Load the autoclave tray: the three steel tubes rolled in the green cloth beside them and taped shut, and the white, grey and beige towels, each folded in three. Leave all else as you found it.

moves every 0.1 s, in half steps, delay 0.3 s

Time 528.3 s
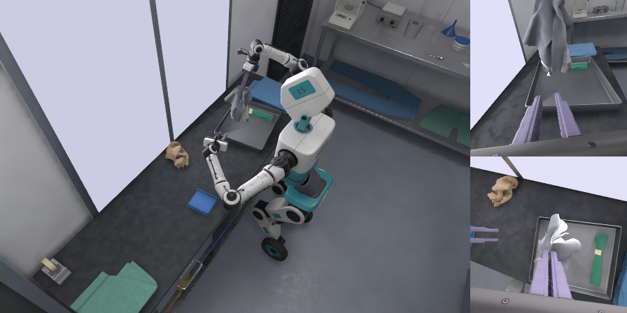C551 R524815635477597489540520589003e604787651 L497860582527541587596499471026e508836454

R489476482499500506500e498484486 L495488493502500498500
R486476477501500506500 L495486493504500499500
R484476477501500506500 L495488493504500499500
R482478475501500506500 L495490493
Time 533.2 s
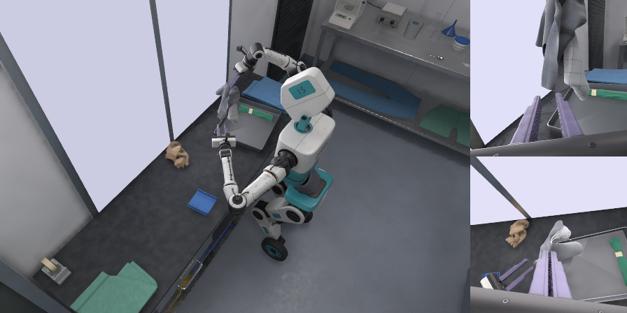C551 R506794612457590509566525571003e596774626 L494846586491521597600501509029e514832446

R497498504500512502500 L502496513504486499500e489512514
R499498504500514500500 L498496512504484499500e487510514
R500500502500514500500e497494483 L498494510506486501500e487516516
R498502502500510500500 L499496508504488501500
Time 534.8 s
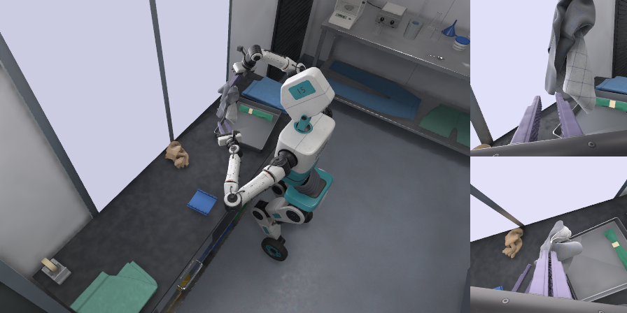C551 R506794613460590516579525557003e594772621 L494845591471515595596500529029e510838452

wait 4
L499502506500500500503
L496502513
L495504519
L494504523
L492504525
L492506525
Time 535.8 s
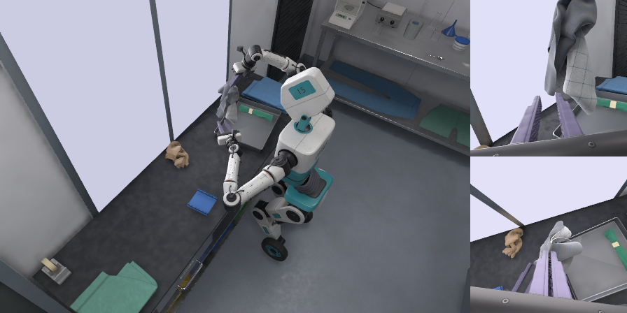C551 R506794613460590516579525557003e594772621 L494845593471515595596500529032e509839454

L492506525
L494504525
L494504525
L496504526
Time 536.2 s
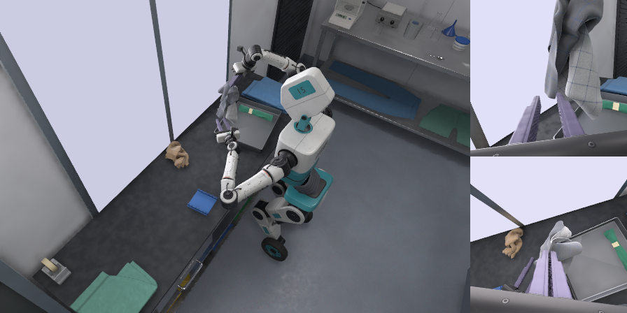C551 R506794613460590517579525557003e594772621 L492846598471515595596500529032e505842459

L494502525
L494502523
L495502519
L497502516
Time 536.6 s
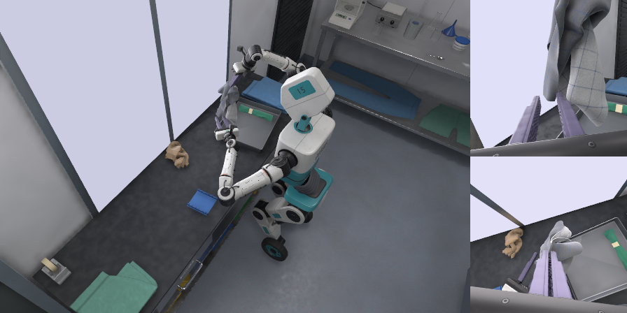C551 R506794613460590517579525557003e594772621 L491847604471515595596500529032e502845465

L498502510
hold
hold
L500500498
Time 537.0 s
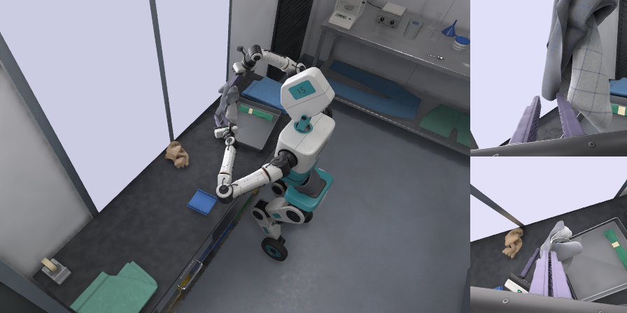C551 R506794613460590516579525557003e594772621 L489847608471515595596500529032e500846470

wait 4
L502500500500500500503
L502498500500500500506
hold
L504498503500500500508
L504498503
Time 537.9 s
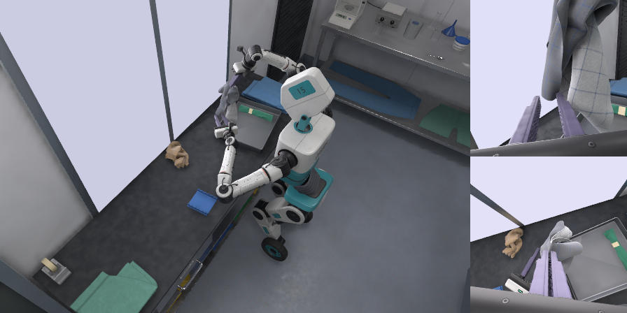C551 R506794613460590516579525557003e594772621 L490847608471515595596500529032e500847470

L504496501500500500503
hold
L502500500
L500500500
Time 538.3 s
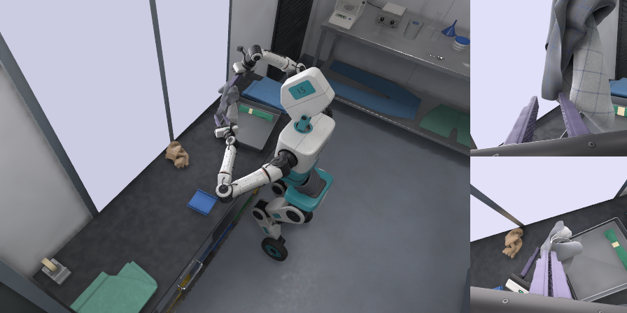C551 R506794613460590516579525557003e594772621 L490847608471515595596500529041e500847471

hold
hold
L500500500
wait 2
L501500494
L504498487
L505498481
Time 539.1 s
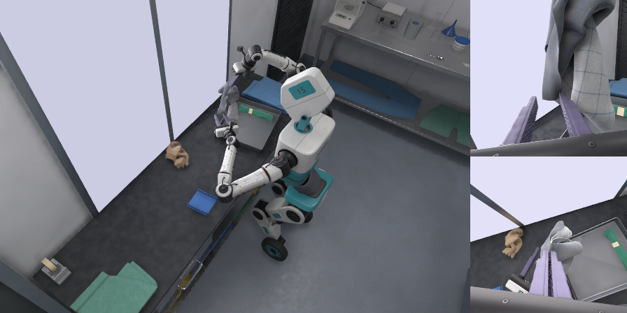C551 R506794613460590516579525557003e594772621 L491847608471515595596500529044e500847471

L508498477
L506498477
L506496479502500500503
L505498485
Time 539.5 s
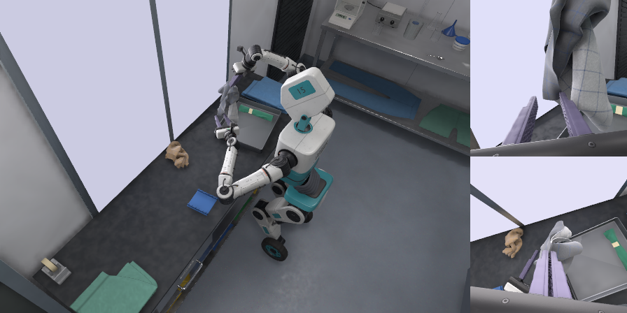C551 R506794613460590516579525557003e594772621 L492846605471515594596500529044e501846468

L504500490
L501498494
hold
hold
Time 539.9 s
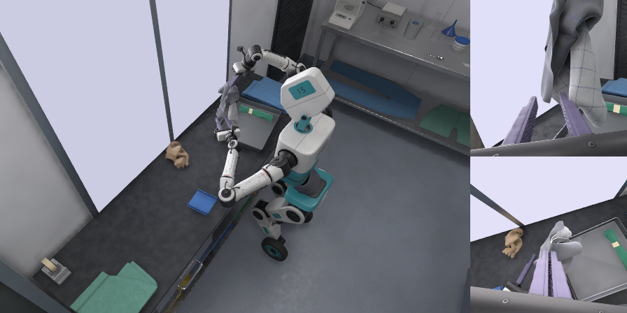C551 R506794613460590516579525557003e594772621 L493846601471514595596500530047e503845463

hold
hold
hold
hold
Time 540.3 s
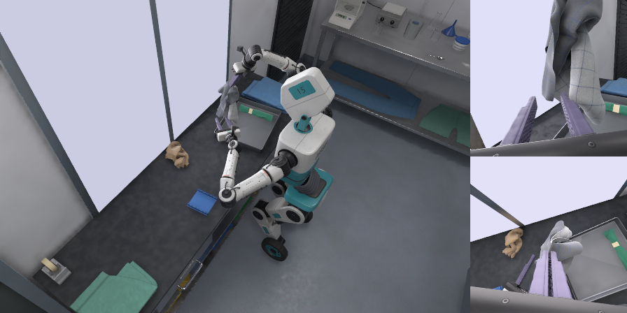C551 R506794613460590516579525557003e594772621 L493846601471514595596500529047e504844463

hold
hold
hold
hold
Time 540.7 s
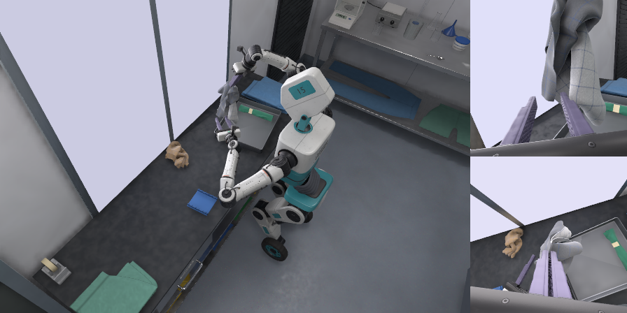C551 R506794613460590516579525557003e594772621 L493846601471514595596500530047e504844463

hold
hold
L497502506
L496502511
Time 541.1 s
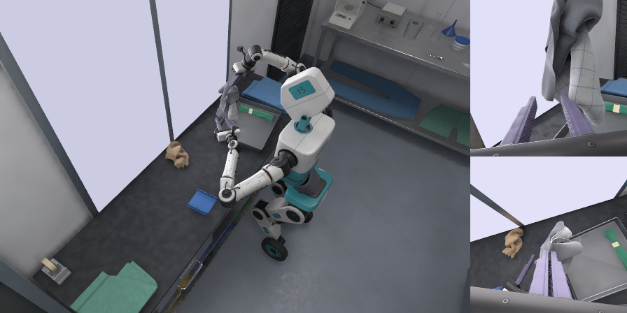C551 R506794613460590516579525557003e594772621 L493846601471514595596500530047e504844463

L495502515
L495502515
L495502517
L495502519
L495504517
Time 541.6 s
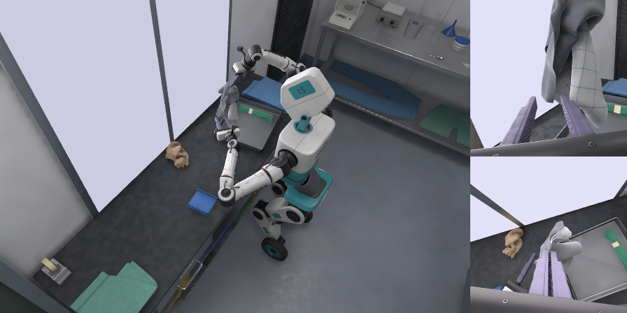C551 R506794613460590516579525557003e594772621 L492846603471514595596500529047e503845465

L495504515
L496502513
L496500510
hold
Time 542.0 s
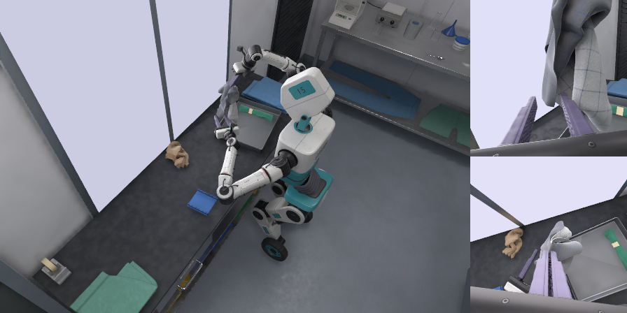C551 R506794613460590517579525557003e594772621 L491847607471514595596500529047e501847469

hold
L500500500
hold
hold
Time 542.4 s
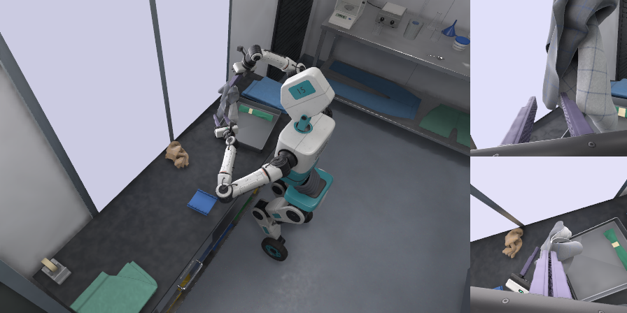C551 R506794613460590516579525557003e594772621 L490847609471514595596500530047e500848471

hold
hold
hold
hold
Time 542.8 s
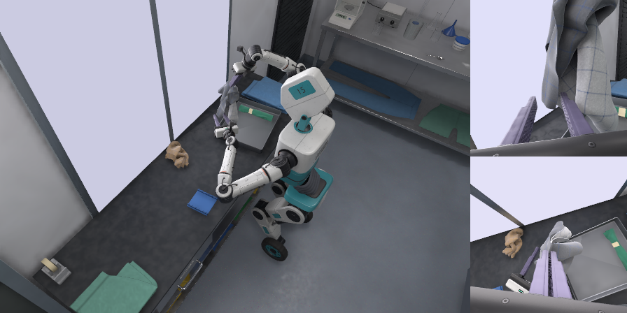C551 R506794613460590516579525557003e594772621 L490847609471514595596500530047e500848471

L500500500500500500490
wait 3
L500500500500500500491
hold
L500500500500500500490
hold
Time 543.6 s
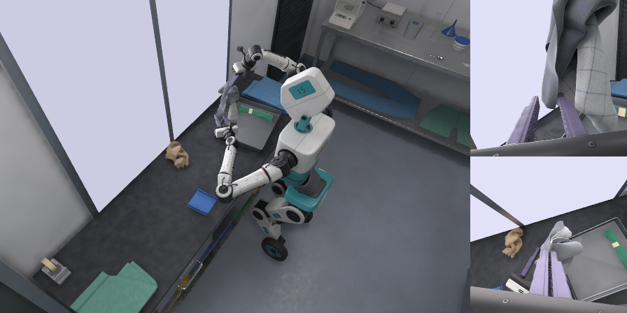C551 R506794613460590516579525557003e594772621 L490847609471514595596500530037e500848471

L500500500500500500492
hold
L500500500500500500494
L500500500500500500494
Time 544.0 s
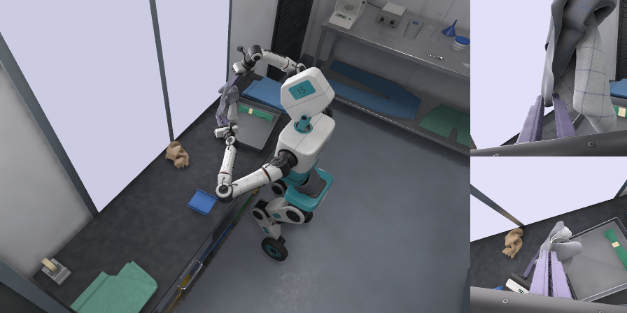C551 R506794613460590516579525557003e594772621 L490847609471514595596500530018e500848471

hold
hold
hold
hold
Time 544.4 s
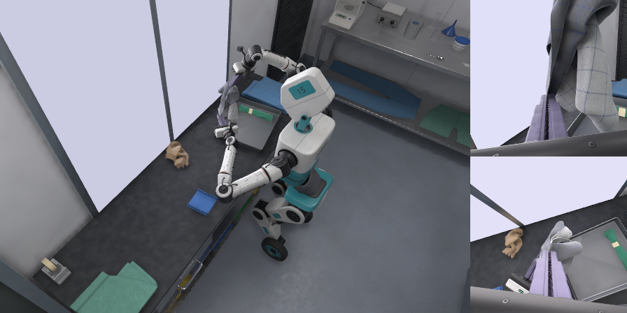C551 R506794613460590516579525557003e594772621 L490847609471514595596500530003e500848471

hold
hold
hold
hold
hold
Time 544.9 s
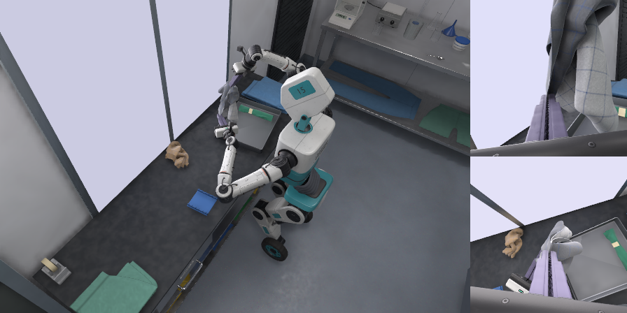C551 R506794613460590516579525557003e594772621 L490847609471514595596500530003e500848471

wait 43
R500508488498500502500 L495502479498502500500
R498518473497500504500 L489506458496502499500
R500524462495498503500 L485508443496502499500
R499526457493498505500 L485510435496504497500
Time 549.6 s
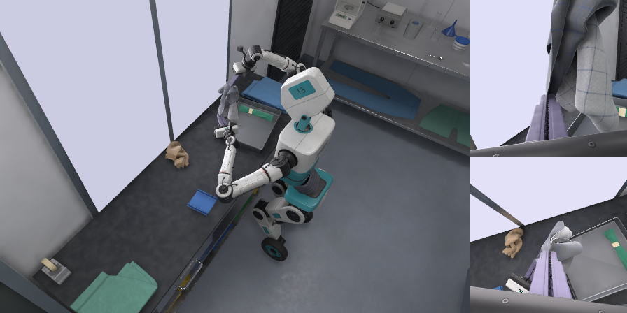C551 R506794613459590516579525557003e594772621 L490847608471514595596500529003e500848471

R500530455493498505500 L482514428494504497500
R500530451493498505500 L480512426494504499500
R499526457493498505500e506498511 L484510436494504499500
R499522469e507498507 L488508451496504499500
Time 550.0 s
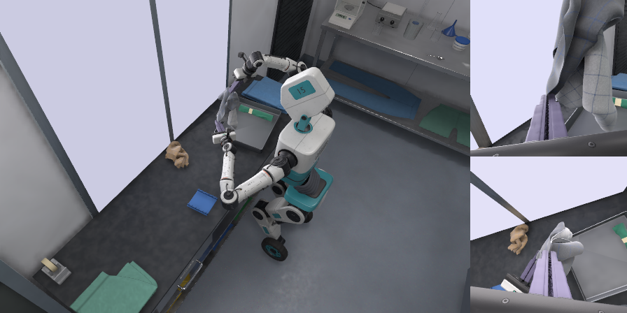C551 R506799605456589513577530556003e596773625 L487849595473518595596499527003e506841458

R500520476495498503500 L489508460496502499500
R498520475495498503500 L489508460496502499500
R500518478495500503500 L490504464
R500518478495500503500 L490504466498502500500
